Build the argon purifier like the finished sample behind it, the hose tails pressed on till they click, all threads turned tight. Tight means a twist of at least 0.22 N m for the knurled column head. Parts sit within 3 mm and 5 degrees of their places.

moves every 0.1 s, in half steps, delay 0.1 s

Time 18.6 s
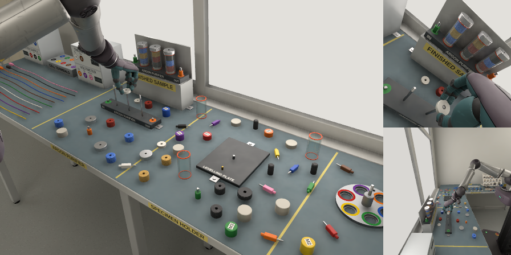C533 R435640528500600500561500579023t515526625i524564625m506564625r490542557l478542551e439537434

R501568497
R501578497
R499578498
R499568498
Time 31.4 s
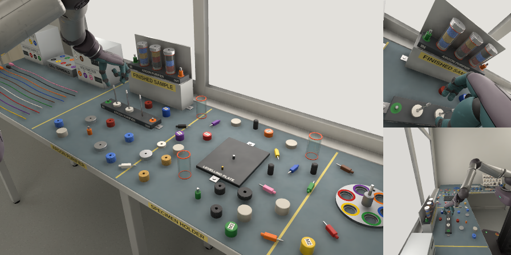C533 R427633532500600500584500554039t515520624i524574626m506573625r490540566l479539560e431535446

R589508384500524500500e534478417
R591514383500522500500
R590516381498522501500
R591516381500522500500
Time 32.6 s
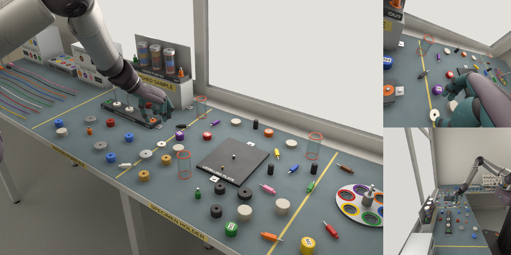C533 R469646479500600500598500519038t515520624i524574626m506573625r490540566l479539560e444532408

R511564483e520548503
R502538492e512534505
hold
hold
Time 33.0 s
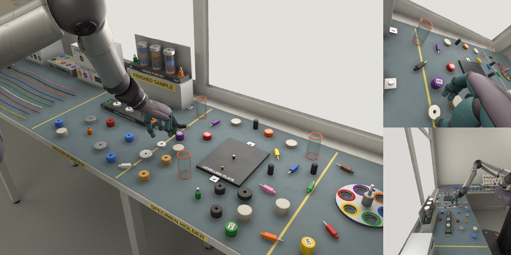C533 R470655477500600500598500519038t515520624i524574626m506573625r490540566l479539560e447538408

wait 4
R498498501
hold
hold
R496516500
R493534499
R492548498
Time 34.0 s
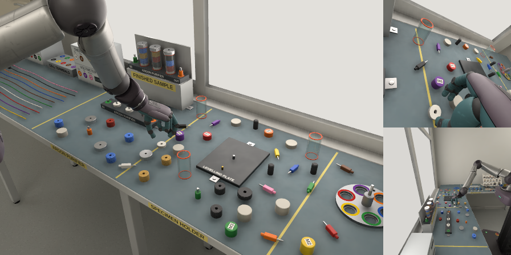C533 R470656477500600500598500519038t515520624i524574626m506573625r490540566l479539560e447540409

R495550498
R496536497
Rt500505500i500494500m500495500
R497508499
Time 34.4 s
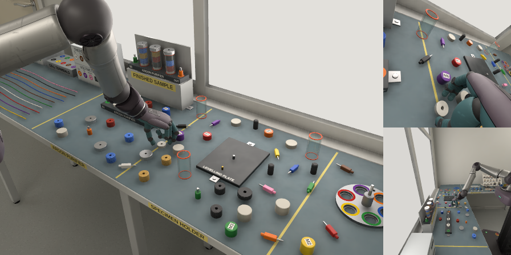C533 R469663477500600500598500519038t515520624i524573626m506573625r490540566l479539560e449545411

Ri500494500m500495500
R499502498t500504500i500494500m500495500
Rt500504500i500494500m500495500
Rt500501500i500493500m500497500
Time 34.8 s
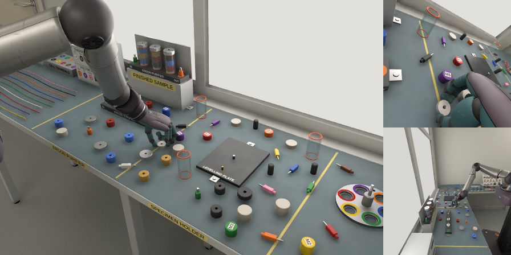C533 R469663477500600501598500519025t515525625i524566626m506566626r490540566l479539560e449545411

Rt500499500m500500499
Rt500505499i499496499m500497499l500500499
Rt501511498i499496498m500496499r500500497l500500498
Rm500496499l501500497
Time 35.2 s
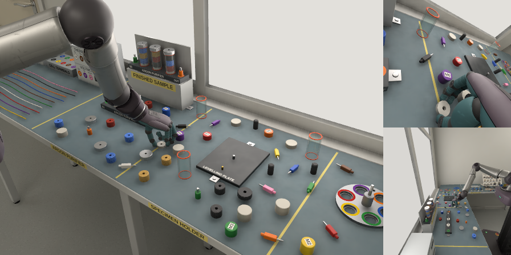C533 R469663477500600501598499519024t515525625i524564626m506565625r490540565l479539559e449545411

Ri499495498m500495498r500500497
Rr500500497l501501497
Rr500500497
R497492499r500500497l500500498
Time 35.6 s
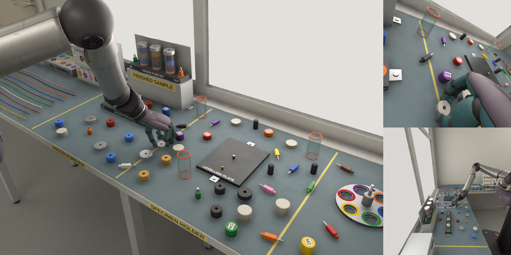C533 R469663477500600500598500519023t515526624i524564626m507565625r490540561l479540555e449545411

R497476499r500500497l500500498e497486495
R497448502e491464491
R495418507t500507498i500497499m499497499r500501498l500501499e483440489
R488394520r500502499e474424494
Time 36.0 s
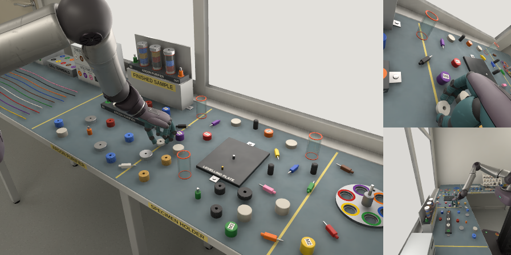C533 R469658478500600500598500519023t515526625i524563625m506565625r490540558l479540553e448541410

R479384537500494500500l500501500e467418502
R469388559498486501500r500501501e466426512
R459398578498474501500e466438521
R451416593500466500500e472456532
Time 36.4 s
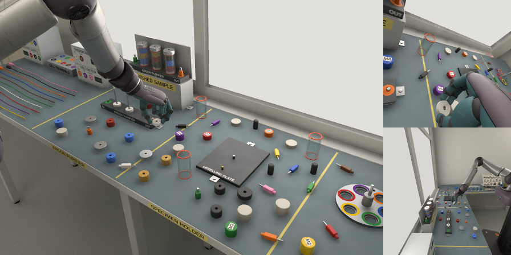C533 R465640485500600500597500524023t515526624i524563625m506565625r490542559l478541553e443528411

R446432605500462500500e478474542
R443444612500462500500e483488548
R442452617500464500500
R443468612500466500500
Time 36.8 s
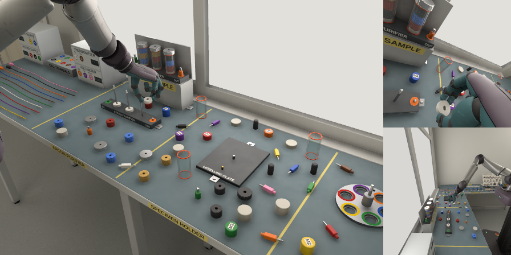C533 R457631502500600499590500544023t515526624i524563625m506565625r490542559l478541553e439525418

R447492603502468499500
R459518578502474499500
R473536547
R487536521
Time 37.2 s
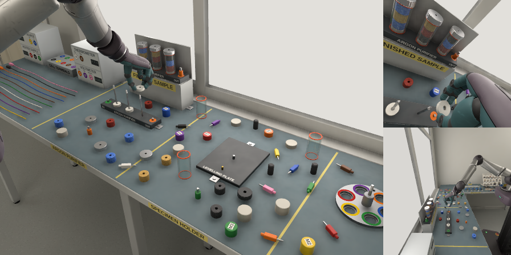C533 R450630516500600500583500556023t515526624i524563625m506565625r490542559l478541553e438527425

hold
hold
hold
R501500497
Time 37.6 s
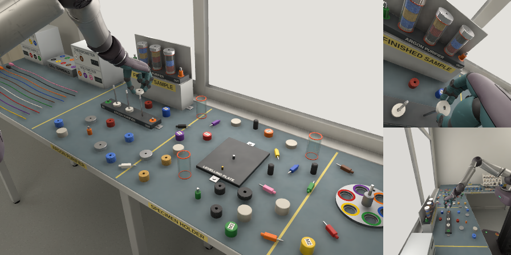C533 R449634518500600500582500557023t515526624i524563625m506565625r490542559l478541553e439530428

hold
hold
hold
hold
R500498496
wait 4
R499502498
R497506499
R497510499
